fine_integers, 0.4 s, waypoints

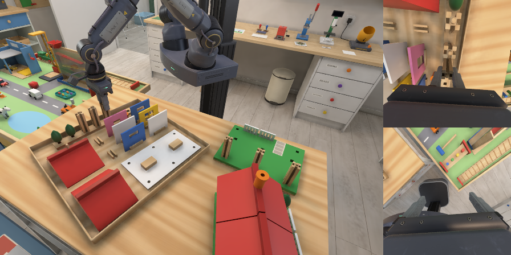R 373 -243 1049, 0 0 -100, 0 -100 0, 110. L 569 236 853, 0 0 -100, 31 -95 0, 23. Base. Camera 620 1011 1345, -40 -65 -65, -87 49 4
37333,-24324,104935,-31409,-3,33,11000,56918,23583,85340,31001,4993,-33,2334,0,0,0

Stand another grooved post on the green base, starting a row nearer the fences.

37341,-24344,104928,-31407,-2,19,11000,56072,24422,89825,30999,4992,-32,33,-18,7,-2
